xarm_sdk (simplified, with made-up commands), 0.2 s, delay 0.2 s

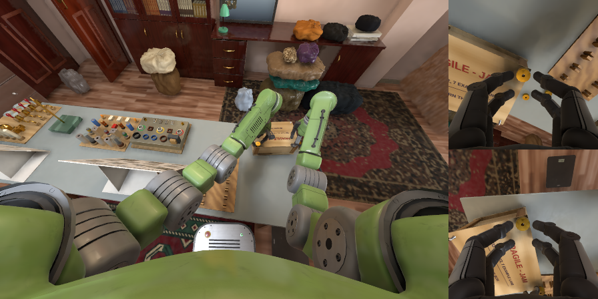R 551 -364 117, 0 0 -100, -99 16 0, 31, tips 19 -24 147, 18 23 146, -18 23 147, -18 -23 147. L 553 -160 116, 0 0 -100, -43 90 0, 31, tips 18 24 147, 18 -23 147, -18 -23 146, -18 23 146. Base. Camera 103 -1 754, 52 1 -85, 2 -100 0
right.set_servo_cartesian([550.6, -363.6, 117.0, -180.0, -0.1, -99.0])
right.set_gripper_position(208)
right.move_thumb(18.6, -23.5, 146.7)
right.move_index(18.4, 23.4, 146.3)
right.move_middle(-18.4, 23.3, 146.8)
right.move_ring(-18.4, -23.4, 146.7)
left.set_servo_cartesian([552.7, -160.3, 116.2, 179.9, -0.1, -154.4])
left.set_gripper_position(210)
left.move_thumb(18.1, 23.8, 146.7)
left.move_index(18.4, -23.4, 146.9)
left.move_middle(-18.4, -23.0, 146.2)
left.move_ring(-18.4, 22.7, 146.2)
base.move(0.0, 0.0, 0.0)

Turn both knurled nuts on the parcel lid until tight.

right.set_servo_cartesian([538.0, -367.0, 111.2, -179.9, 0.0, -55.1])
right.set_gripper_position(213)
right.move_thumb(18.6, -23.8, 146.6)
right.move_index(18.4, 23.5, 146.2)
right.move_middle(-18.4, 22.7, 146.1)
right.move_ring(-18.4, -23.4, 145.9)
left.set_servo_cartesian([543.9, -151.3, 111.2, 180.0, 0.2, -112.6])
left.set_gripper_position(208)
left.move_thumb(18.1, 23.7, 146.7)
left.move_index(18.4, -23.1, 146.9)
left.move_middle(-18.4, -23.1, 146.1)
left.move_ring(-18.4, 22.8, 146.2)
